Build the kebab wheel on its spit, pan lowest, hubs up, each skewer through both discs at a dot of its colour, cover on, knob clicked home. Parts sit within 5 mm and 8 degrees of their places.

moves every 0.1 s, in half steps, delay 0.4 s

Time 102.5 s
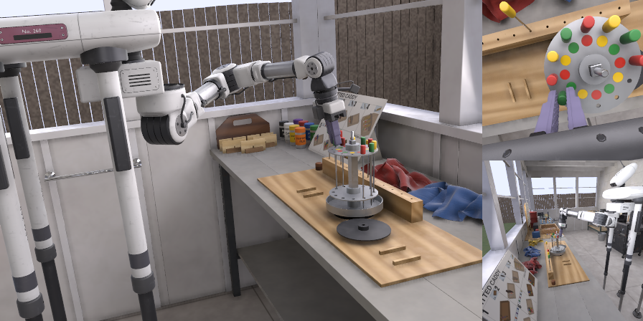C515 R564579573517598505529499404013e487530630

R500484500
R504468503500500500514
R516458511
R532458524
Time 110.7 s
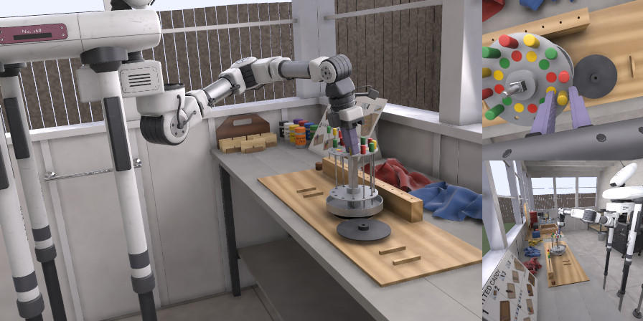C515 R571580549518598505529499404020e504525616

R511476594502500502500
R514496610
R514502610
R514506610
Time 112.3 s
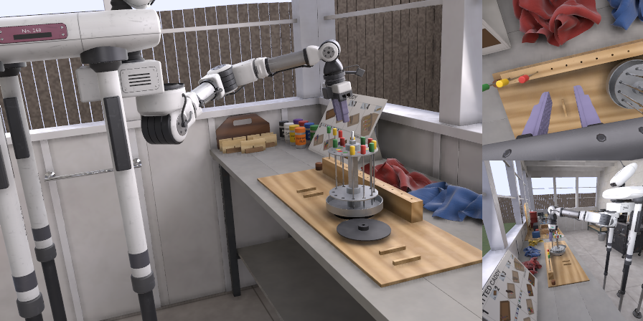C515 R580573625517599505528500404034e482531633

hold
hold
hold
R498516500
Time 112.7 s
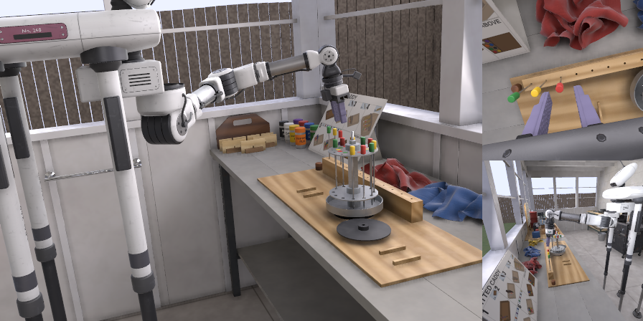C515 R581576638517598505528500404034e483533633

R498534500
R498544502
R500544502
R500540500
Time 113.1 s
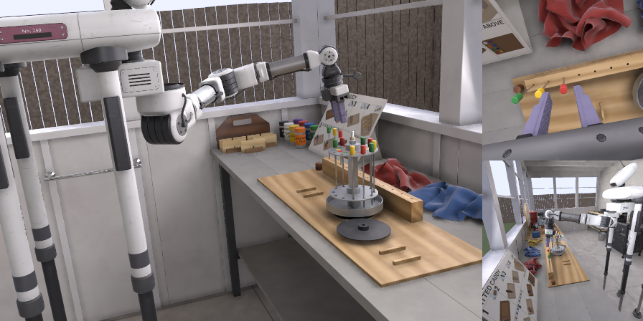C515 R582576639517598505528500404034e483533633

R500530500
R500518500
hold
hold
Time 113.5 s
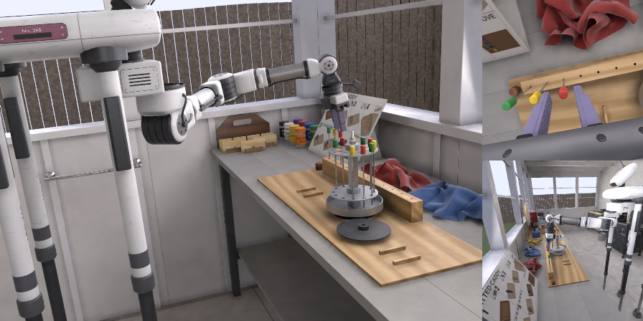C515 R581584639517598505528500404034e482537634

R500498500500500500474
hold
hold
hold
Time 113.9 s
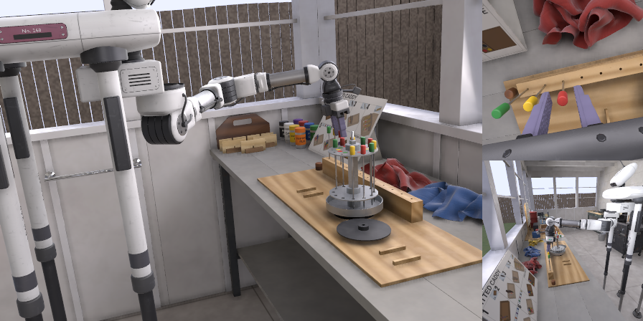C515 R581589639517598505528500404034e482539634

hold
hold
R500498500
R500484500
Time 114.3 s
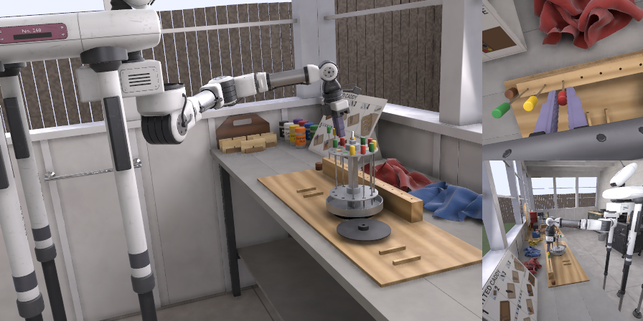C515 R581588639517598505528500404013e482539634

R500464500e505488497
R500438498e507478493
R498418498
R499402496
R498398491
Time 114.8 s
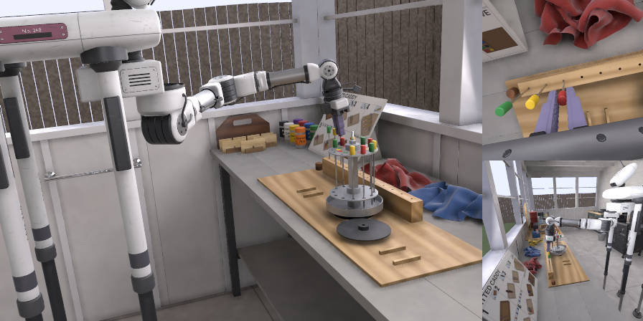C515 R581586640517598505528500404013e482539634

R496402479
R494406466
R491414449
R490424433
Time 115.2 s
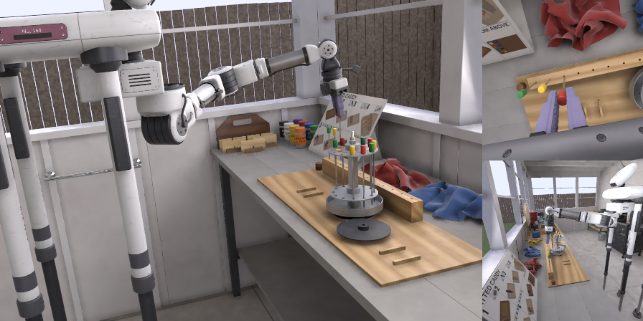C515 R581567639517598505528500404013e483531632

R488436422
R486446414
R485456410
R483464405
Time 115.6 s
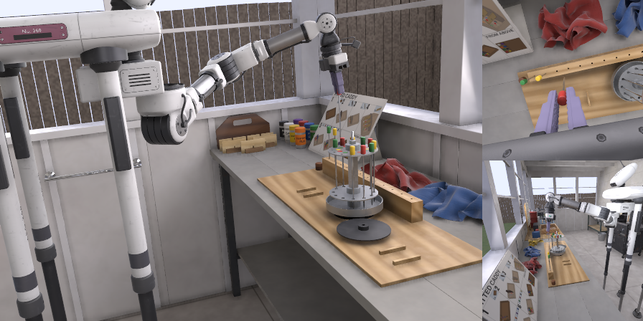C515 R579546628517598505529500404013e484518627

R484472403
R482476401
R482482399
R482486399
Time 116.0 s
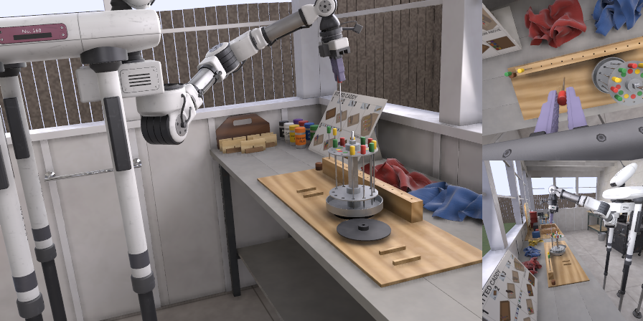C515 R577536611517598506529500404013e484513625

R482488399
R482492399
R483494405e525488474
R486496414e535504478
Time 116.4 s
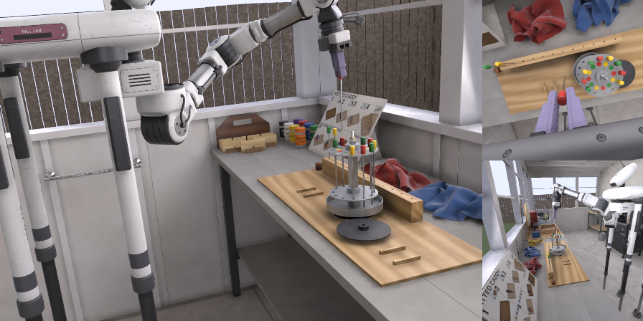C515 R572531586517598506529500404013e487506619

R490498435e536516484
R494502458e525514488
R497500481
hold
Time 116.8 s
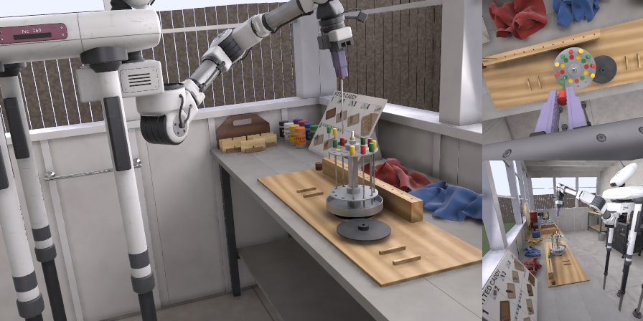C515 R569529566517598505529500404013e492504614

R500500500
hold
R500500500
R496500499
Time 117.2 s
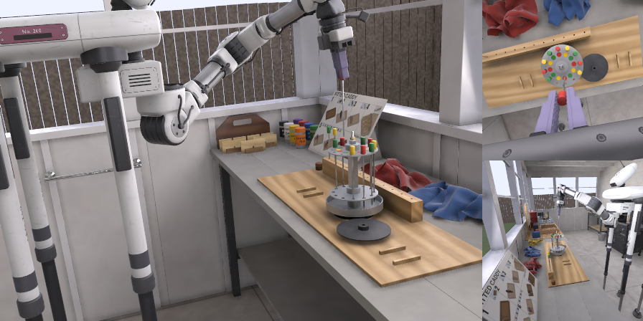C515 R568530560517598505529500404013e496506612

R494500501
R496500501
R498500500
hold
hold
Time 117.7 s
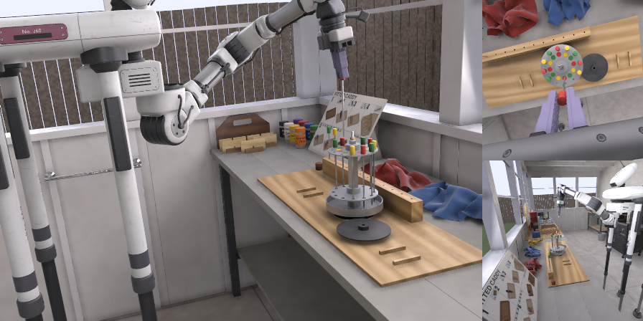C515 R568530560517598505529500404013e495506613

R486506497
R472512495
R468520496
R472526497498500500500
R486532497
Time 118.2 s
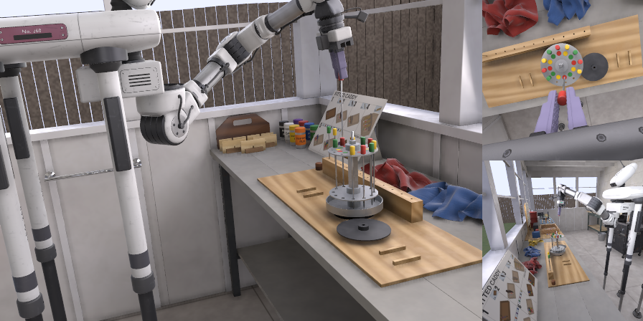C515 R567530560517598505529500404013e495506613

R496536499
R500540500
R500544500
R500558500
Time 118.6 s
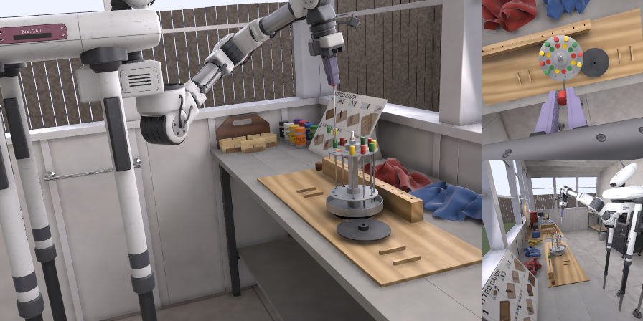C515 R561534559517598505528500404013e492507616

R500576500
R500586500
R500590502
R500590502e505546517
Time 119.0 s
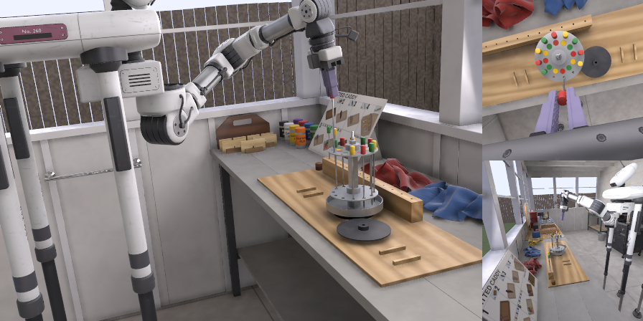C515 R561543559517598504528499404013e492511619

R500586500
R500570500
R500552500
R500536500
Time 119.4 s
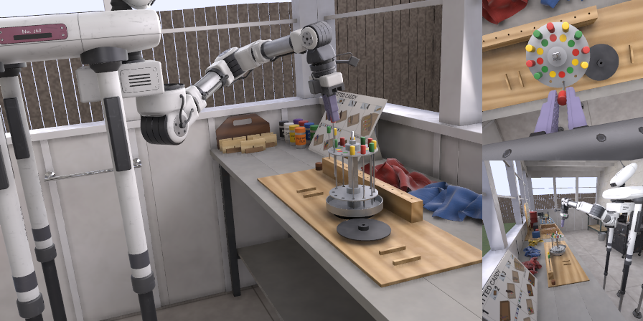C515 R561561559517598505529500404013e492518623

R500526500500500500510
R500514500500500500507
R500504500
hold
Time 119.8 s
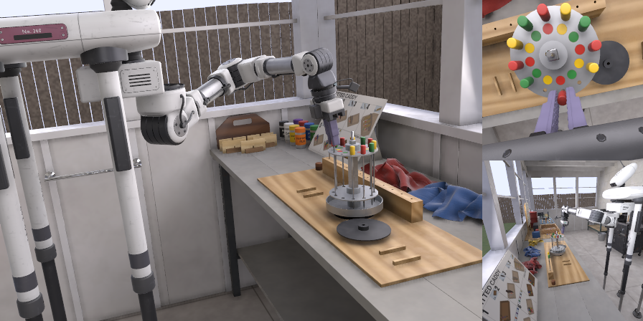C515 R561577559517598505528499404013e493527625

hold
hold
hold
hold
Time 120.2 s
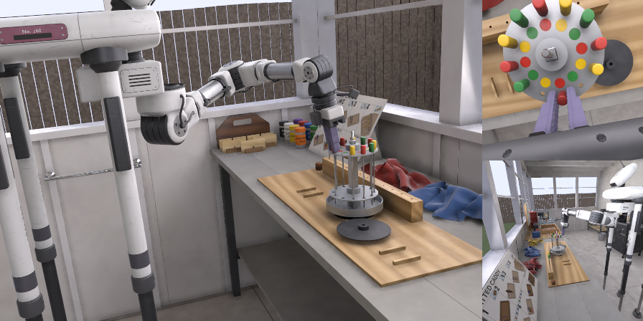C515 R561580559517598505528499404021e493528625

R500482500
R501464504500500500514
R505456527
R510458557
R517474583
R520492597
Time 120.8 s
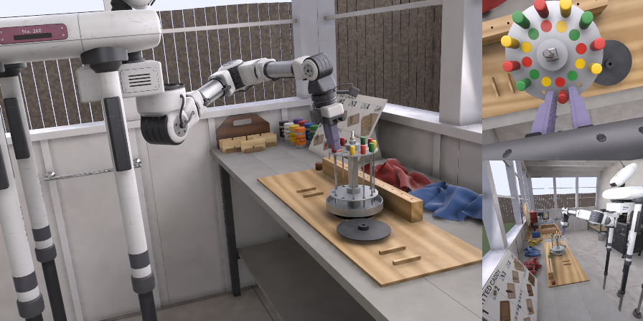C515 R561576559517598505528499404020e493526625

R521502606
R520504608502500500500
R521506606
R521506606
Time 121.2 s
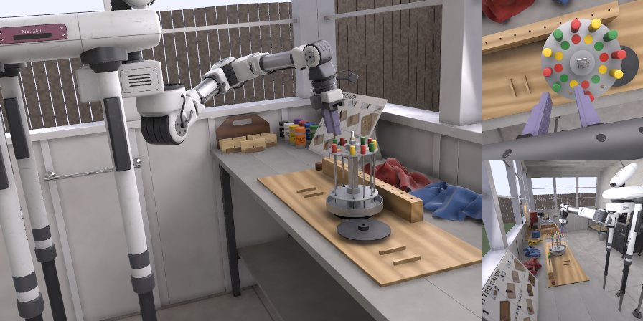C515 R563570573517598504528499404034e487525628

R521508606e483522513
R521510606
R521510604
R523508606
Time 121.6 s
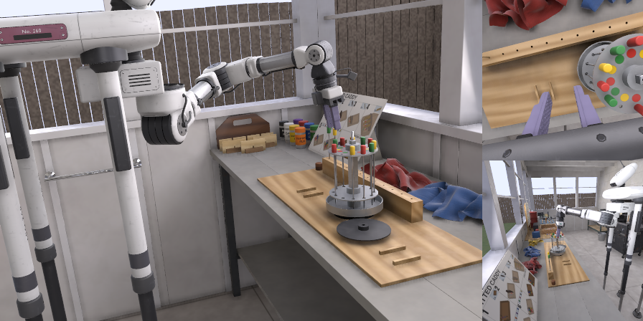C515 R568571596517598505528500404034e479528633

R523508606
R521510604
R520508599
R517506591
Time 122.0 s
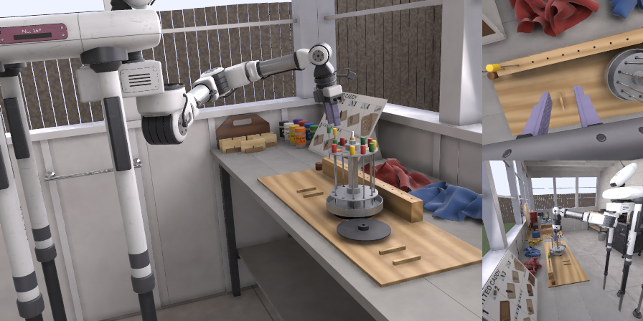C515 R572573619517598505528500404034e476532636

R514506568
R510504545
R506502522
hold
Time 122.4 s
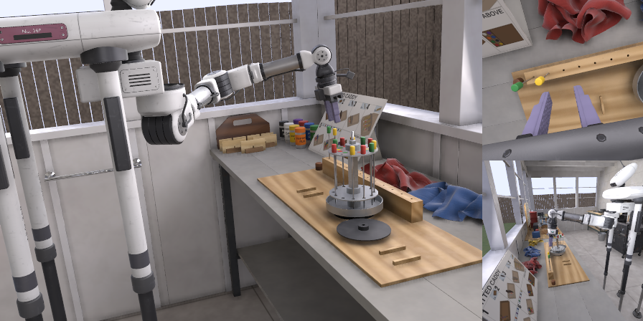C515 R576575642517599504528500404034e478534635

hold
hold
R502514500
R504530501
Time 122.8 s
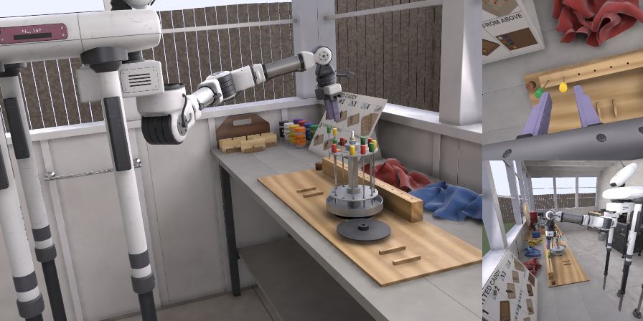C515 R578576650517598505528500404034e481535634

R502542500
R502544500
R500540502
R500532502
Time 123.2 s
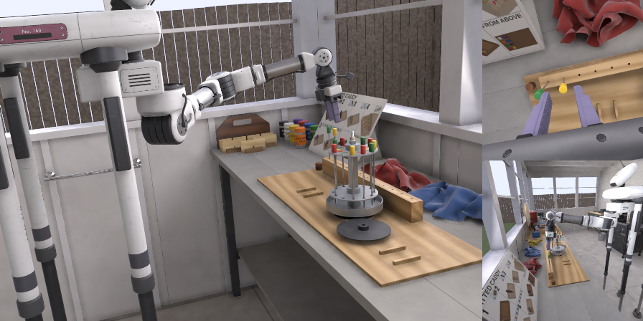C515 R578578650517598505528500404034e481536634

R500516500
hold
R500500500
R500500500500500500474
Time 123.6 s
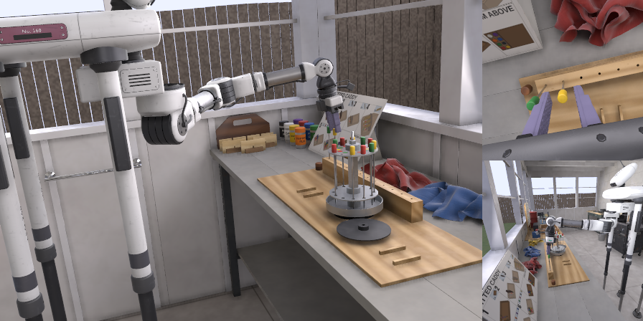C515 R579587650517598505528500404034e480540635

hold
R500500500
hold
hold
hold
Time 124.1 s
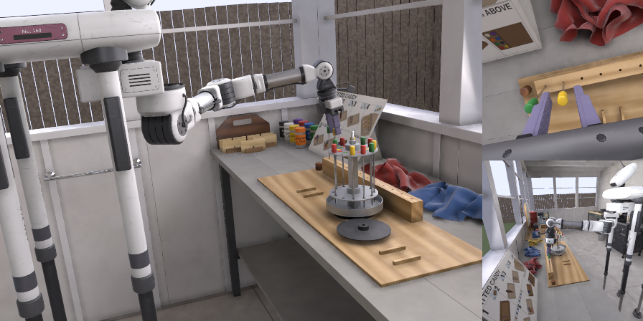C515 R579588650517598505528500404034e480541635

R500498500
R500482500
R500462500
R500434498
R500412498
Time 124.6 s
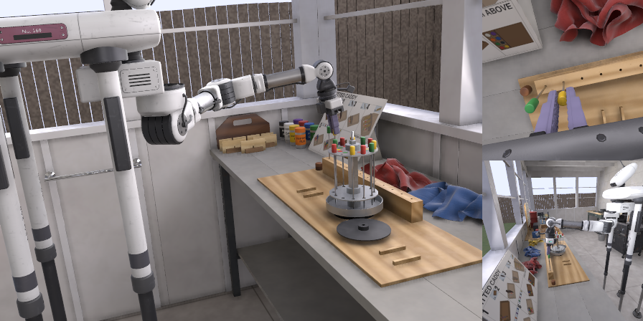C515 R579588650517598505528500404013e480541635

R499402496
R498398489500498500500
R496400477500494502500
R495404460500492502500
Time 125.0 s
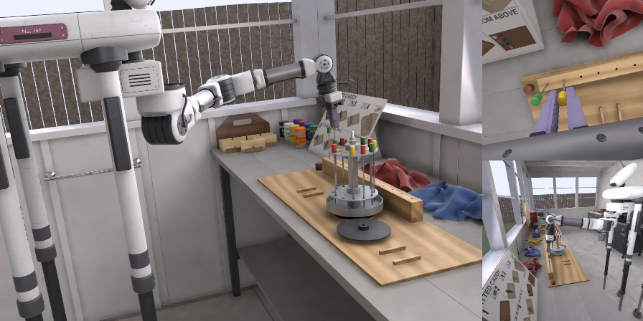C515 R579580650517598505528500404013e481537635

R493416442500490500500
R489426429500486500500
R487438418500484500500
R488448410500484500500
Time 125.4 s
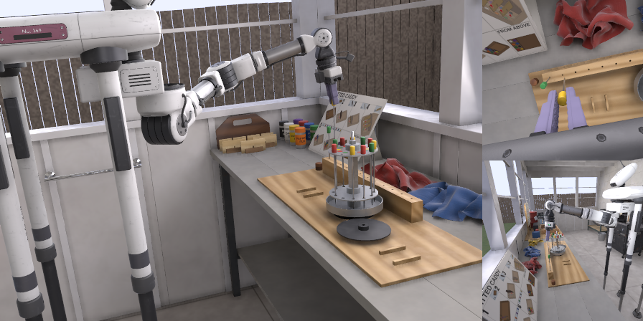C515 R578558648517598505530500405013e483526631

R487458406500482502500e503476486
R486466402498480502500
R486474400498480500500
R487478398500482500500
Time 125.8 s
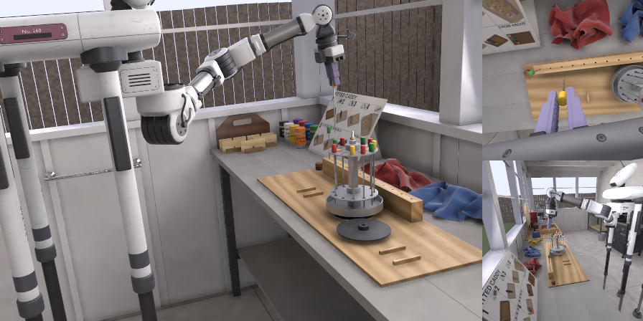C515 R576542633516598507540500408013e483516627

R485482395500482500500
R485486395498480502500
R485490397498480502500
R487492398500480500500
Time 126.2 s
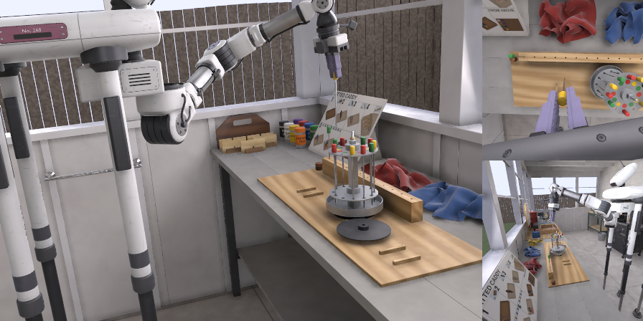C515 R573534612515598509553500415013e483510624

R486496402500480500500e526482468
R486498410500482500500e537504474
R490500433498488500500e534510482
R496500457498492500500e521502486
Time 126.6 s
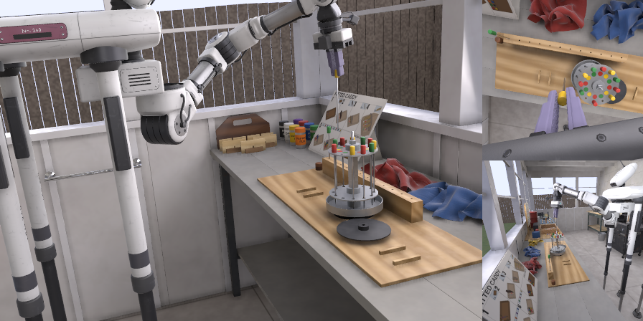C515 R570530589513598511564500424013e486504618

R498498479
hold
R500500500
hold
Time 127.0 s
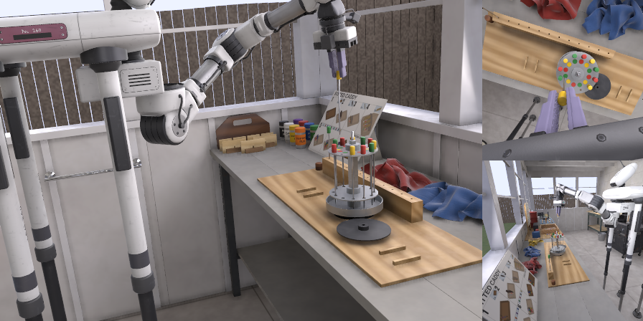C515 R568530569512598513574500433013e494503612

R498502500
R486506499
R471510501
R467518500
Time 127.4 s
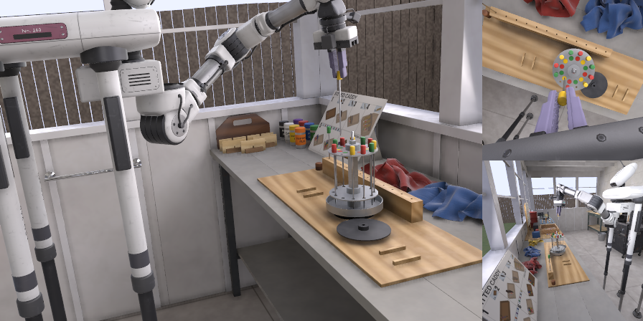C515 R567530567512598513575500434013e494503612

R473526501502500498500
R486532501
R496536499
R500540498
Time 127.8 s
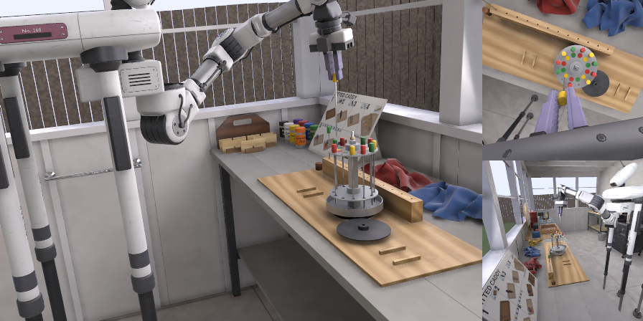C515 R563531567512598513575499434013e492503614

R500544500
R500558502
R500576502
R500586500
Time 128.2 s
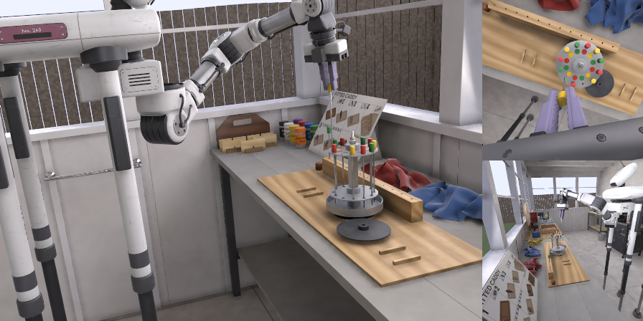C515 R561539567513598514575500434013e489505617

R500590500e506544520
R500590500
R500586500
R500570500
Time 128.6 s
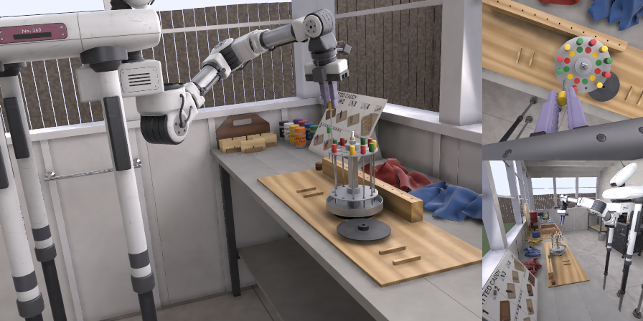C515 R561555567513598514575500434013e490512621

R500554500
R500538500
R500526500500500500510
R498512500500500500507
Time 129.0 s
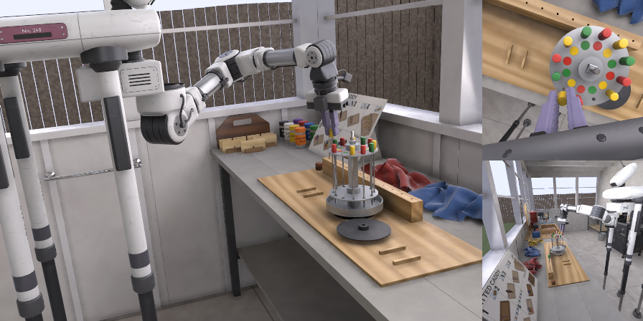C515 R561572567513598514575500434013e491519624

R500504500
hold
hold
hold
